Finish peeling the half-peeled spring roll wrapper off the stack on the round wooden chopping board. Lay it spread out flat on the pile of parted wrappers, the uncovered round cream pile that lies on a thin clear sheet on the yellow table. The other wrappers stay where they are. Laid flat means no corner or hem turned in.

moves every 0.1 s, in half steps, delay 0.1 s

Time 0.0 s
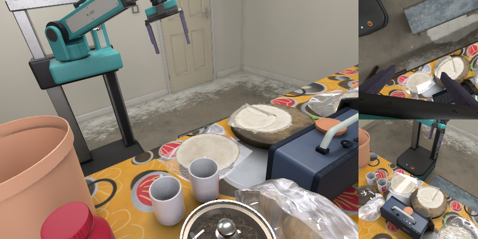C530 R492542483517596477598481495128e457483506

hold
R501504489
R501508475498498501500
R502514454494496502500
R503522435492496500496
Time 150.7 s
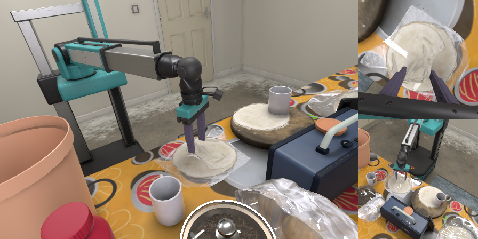C530 R505612401500600501445500416067e487542417

R501518504
R502522506
R499522504498500501500
R499520502
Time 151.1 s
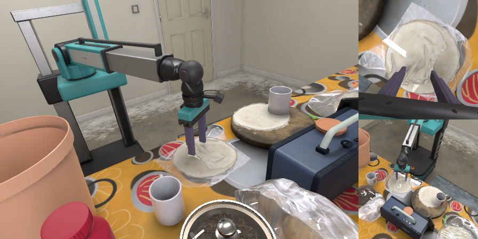C530 R506615402499600500445499416070e488544418

R499518502
R500512500
R500504500
R500500500500500500497
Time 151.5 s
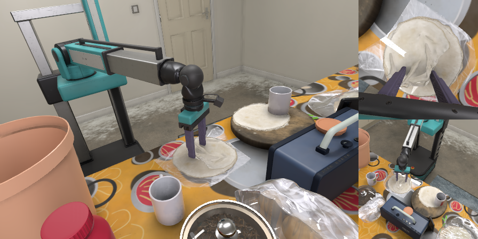C530 R505618402498600499445498416070e488547419

R500500500500500500496
R500500500500500500509
hold
hold
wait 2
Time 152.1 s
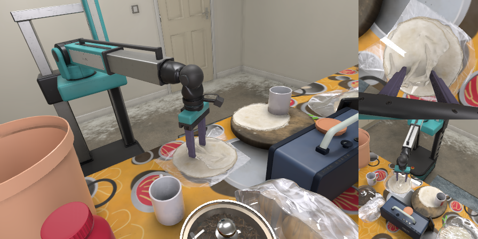C530 R505618402498600499445498416068e488547419

hold
R500504500
R500508500
R500510500
R500512500
R500514500
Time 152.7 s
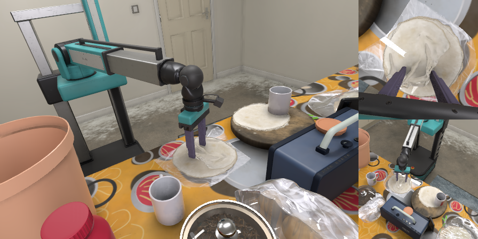C530 R505619402498600499445499416068e488548419

R500516500
hold
hold
R500516500
R500518500
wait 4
R499518498501500502506
R497520497
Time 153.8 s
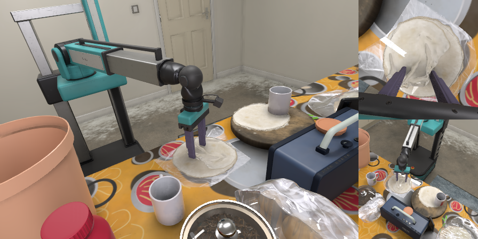C530 R505619402499600500445499416068e488548419

R496520495501500502511
R496518493
R496520493499500502507
R496520493
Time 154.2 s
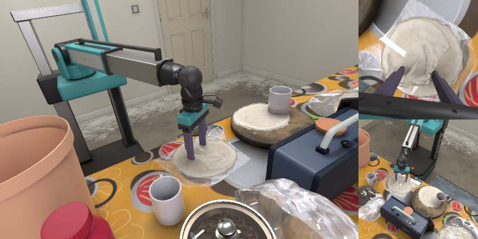C530 R505619402499600500445500416078e487548418

R496520495500500500505
R496520493
R496520495499500502500
hold
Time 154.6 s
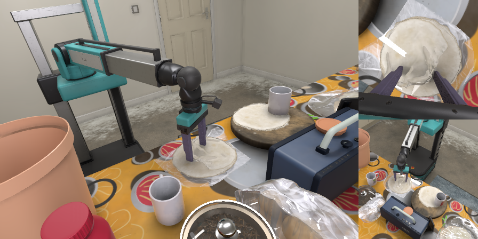C530 R504619401500600500445500416088e486548417

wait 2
R497522497
R496524495499502502506
R496524493
R493524491499500502510
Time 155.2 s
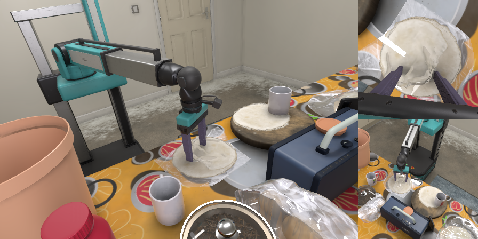C530 R504619401499600500445500416088e486548417

R493526491
R493526491499500502514
R496524495
R497524497497500505505
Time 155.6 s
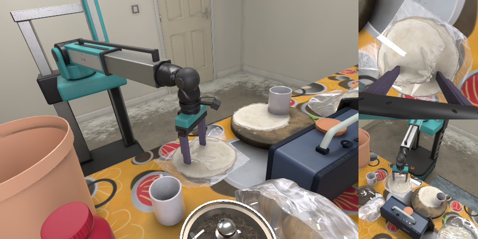C530 R503619399500600500445500416102e485548416

R496526495
R497526497
hold
R497526497497500503500
hold
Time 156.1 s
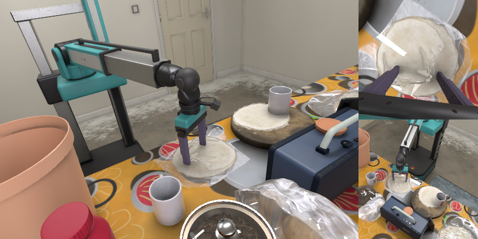C530 R503619399500600500445500416106e485548415

hold
R499512498499500502500
R499518496
R497518497497500505500
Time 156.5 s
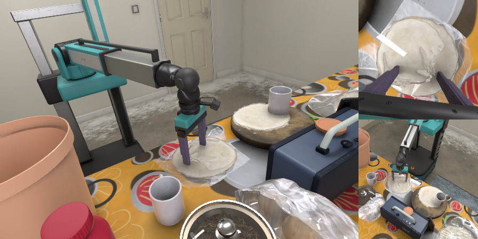C530 R503619399500600500445500416106e485548415

R497514497
R497510497
R497504497
R497500497
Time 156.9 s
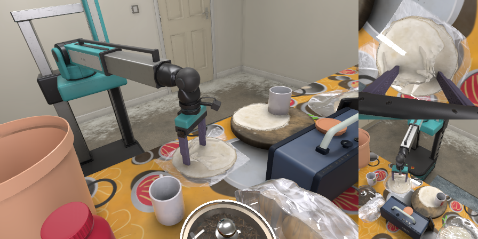C530 R503619399499600500445500416107e485548415

R495494497
R495488497496498501500
R495484497494496502500
R495484497492490500500
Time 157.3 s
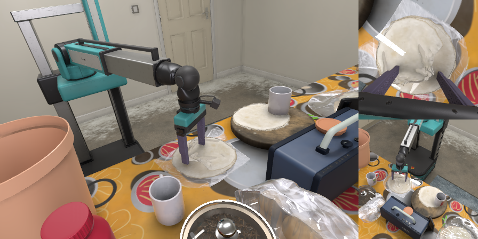C530 R502617398498600499446498416107e485547416

R495484497488486501494
R493486498485482500500
R493486498484478500485
R491486496482476501500
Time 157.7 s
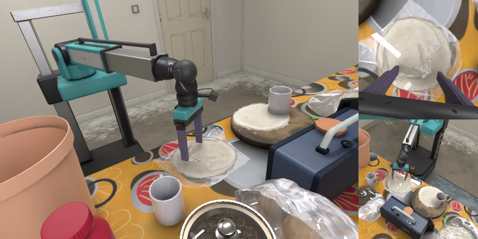C530 R501614398499599490455490411103e484544421

R490484494480476502489
R488486495478474502500
R488486495478472502488
R488488495478472502500
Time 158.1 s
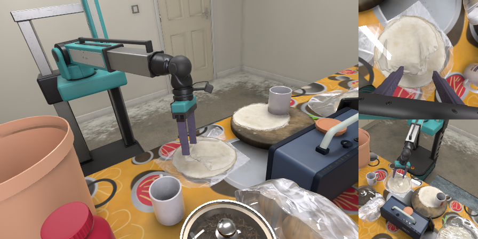C530 R498611397500597475472476407072e480543429

R488488495477470500488
R488490495475470501500
R486490496475470501489
R486490496476470503500
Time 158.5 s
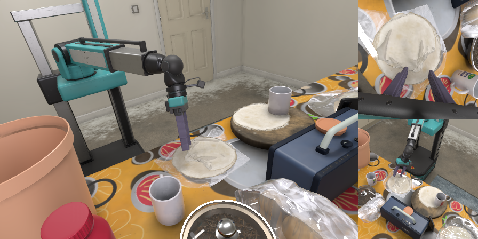C530 R496608396507591460493460409048e473543439

R484490496476470503491
R486492496477472500500
R484494494477472500494
R484494494480474502500
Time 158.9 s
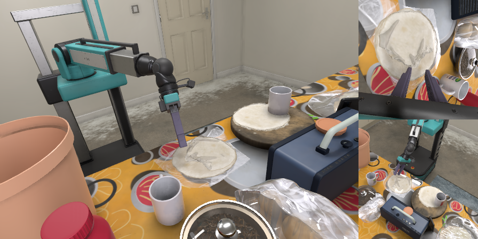C530 R493606395516584447512445417031e464546447

R484494494480476502500
R486496496484478500500
R486498496485482500500
R486498496487484499500
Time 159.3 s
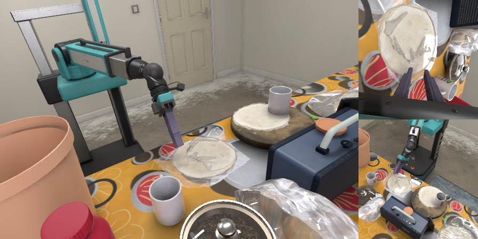C530 R490605394525576440526435428032e455550451

R489500497490488501500
R489500499492490500500
R491502498494492500500
R493502498496494499500
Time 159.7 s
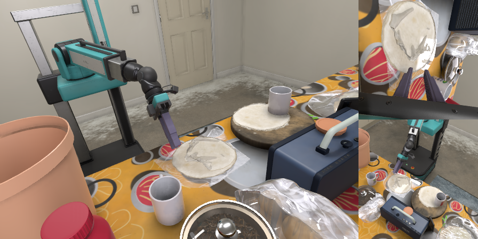C530 R487605393530572437532430436032e449552454

R495500497496496501500
hold
R498500501
hold
hold
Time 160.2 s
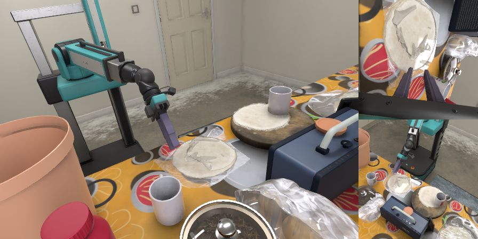C530 R486605393531570436534429438032e446553454

hold
R506500507502498501497
R510500514505494503500
R515500525510490507500
R519502530515486510500
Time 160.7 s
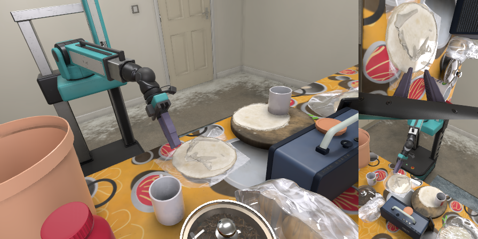C530 R488606395532572439537431437032e447553454

R520506536521482515488
R521508538525478516485
R523506537525476516500
R523508537525478516500
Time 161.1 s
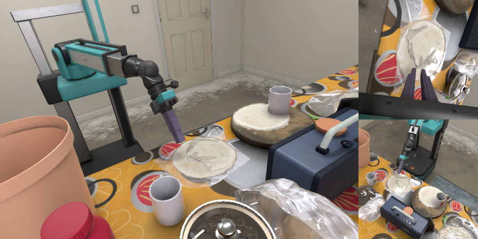C530 R492607402531584455552446434014e451547451

R524510535523480514500
R524514533520482511500
R520522528512488507500
R519528524505496505500
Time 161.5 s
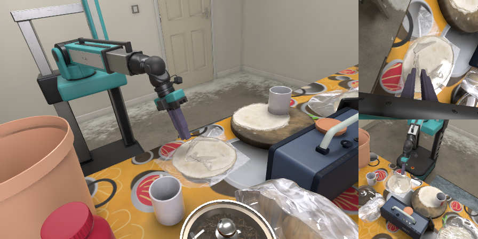C530 R497609409528592472565461435014e458544446

R514532515
R510530506
R506524500
R504518499
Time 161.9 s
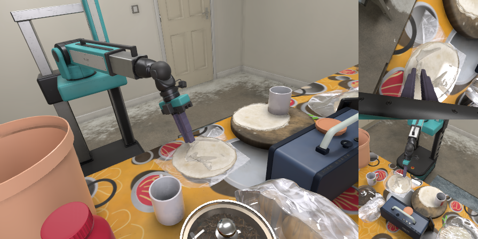C530 R500615412527593474566462435014e462548446

R502510499
hold
hold
R502500501
R503500503
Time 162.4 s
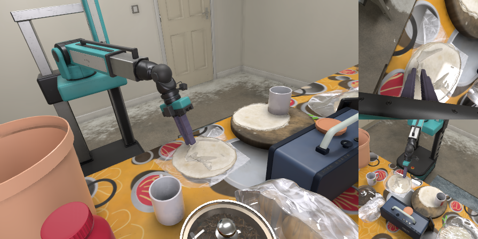C530 R500617412527593474566462435014e462550446

R505500505
R505500505
hold
hold
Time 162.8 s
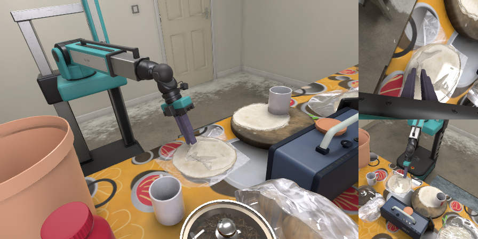C530 R501617413527593474566462435014e463550447

R500500500500498500493
R500500500500498500493
R500500500502500499493
hold
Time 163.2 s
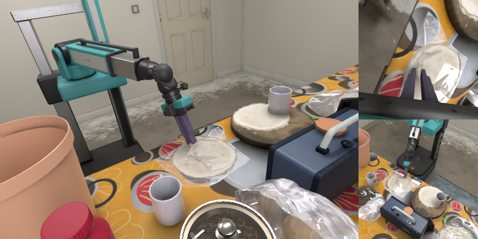C530 R501617413527593474567462436014e463550447

R500500500500500500495
hold
hold
hold
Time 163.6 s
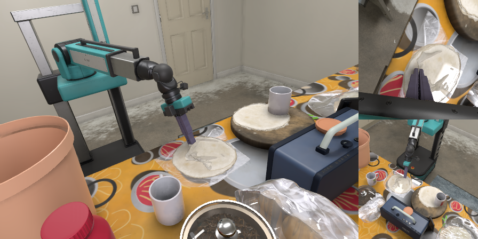C530 R501617413527593474567463436002e463550447

hold
R498500501
R499502502
R499502502
R499502502
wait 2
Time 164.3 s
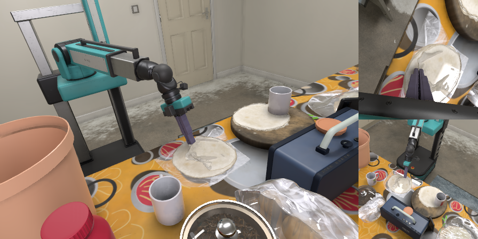C530 R501618413527593474567463436002e463551447

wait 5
R498492501499500498500
R494484502497500497500
R492480500494500493500
R492480500492500492500
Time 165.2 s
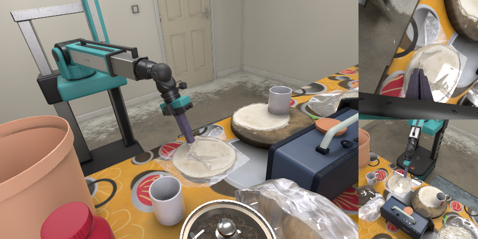C530 R500616414528592473566461436002e461550448

R492480500492500492500
R492482500492500492500
R494490502
hold
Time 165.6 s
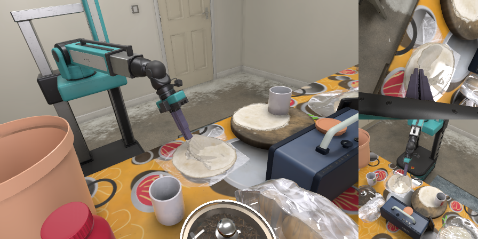C530 R499612414533589468564454438002e456548452

R500500500
hold
hold
R499506502499502498500
R497514505496504495500
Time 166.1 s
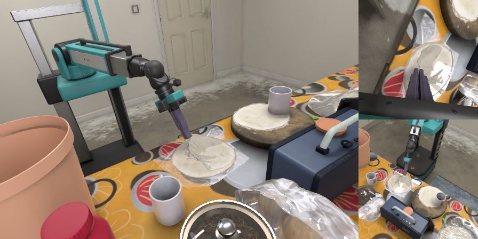C530 R498612414534588467563453439002e456548453

R495518505492506492500
R495516505489508489500
R497516505489508489500
R497516505489506491512
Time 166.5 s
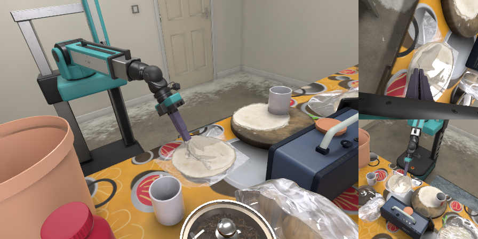C530 R497615415538584461557445439002e452553457

R499510502
R500502500498502499500
hold
hold
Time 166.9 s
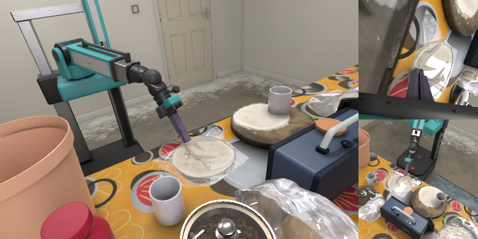C530 R497617415539581456554441440008e450557461

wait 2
R498500501
R498498501
hold
R500498500
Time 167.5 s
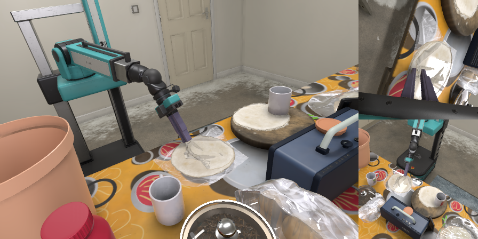C530 R497616415539581456554441440014e450556461

R497498503
R493498506
R493500510
R491498511
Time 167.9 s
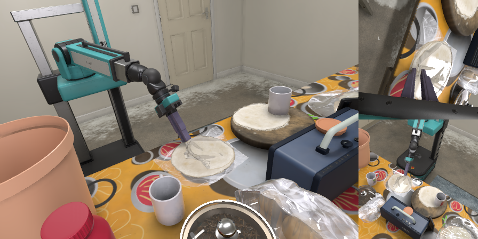C530 R496616416539581456554441440014e450556462

R489496511
R489492511
R491484511
R494474508
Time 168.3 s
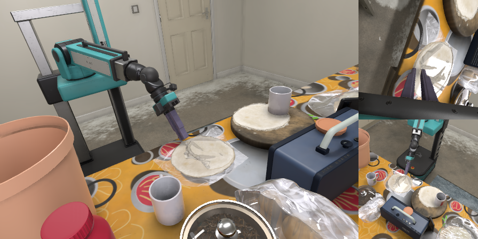C530 R494615418539581456554441440014e447555464

R499466502
R501464498
R503474495
hold
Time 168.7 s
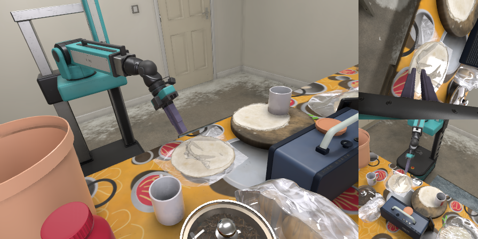C530 R494608419539581456554441440014e447550465

hold
hold
R501500498500502500500
R503498495502504499500
R504496493504506499500
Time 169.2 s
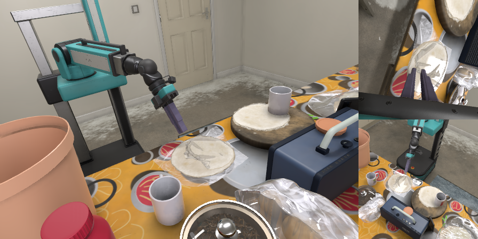C530 R494608419539581456554442439014e447549465

R504496493504510499500
R506496490504512499500
R505496488504514501500
R506496486506518500500
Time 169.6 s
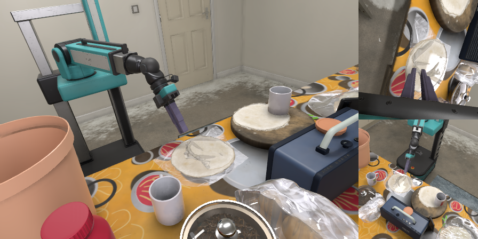C530 R495607417536582456549443434014e450548463

R508496483508522500500
R508496483510526499500
R508496483513528501500
R507496481513530501500
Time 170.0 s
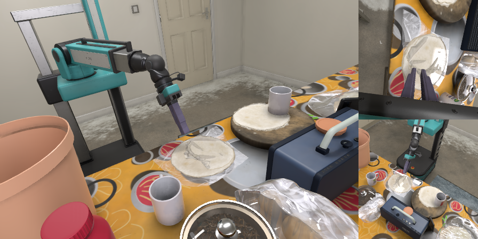C530 R496606413529585456536448423014e455546460

R509496481513532501500
R509498481513532501500
R507498481513534501500
R507498481513536501500
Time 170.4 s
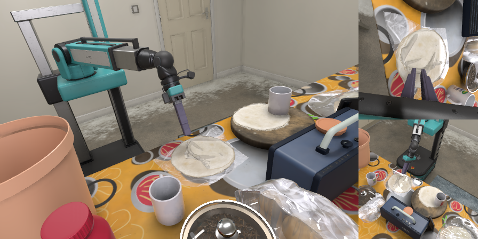C530 R498605409519589459518456412014e464543454

R507498481514536498500
R507498481514534498500
R507500479515536500500
R507500479515536500500
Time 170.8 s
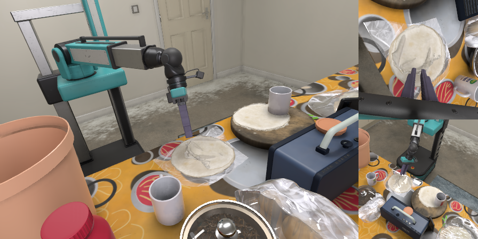C530 R500605406509593464494465407014e472540447

R507500479515536500500
R505500482515534500500
R507502481513534501500
R507502479513534501500
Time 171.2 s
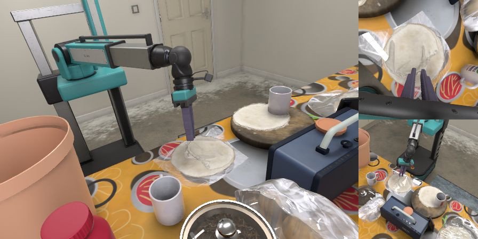C530 R501605402502596472473473408014e480538437

R507502479513532501500
R505502482512530499500
R505504482512528499500
R505506480510528499500
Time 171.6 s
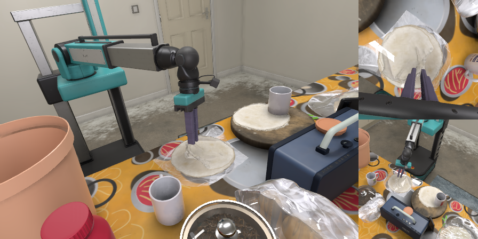C530 R502606398496598482449482416014e486537428

R507508481511526501500
R508508483511522501500
R505508482508518500500
R503510482506514498500
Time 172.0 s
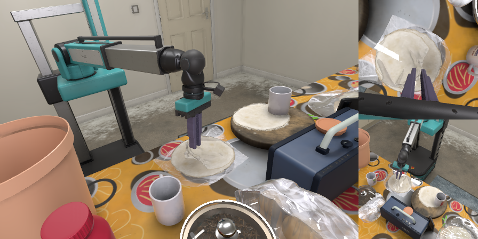C530 R504607394493599490435488425014e490538418

R504512484502510499500
R504514486
R503516489
R502518491
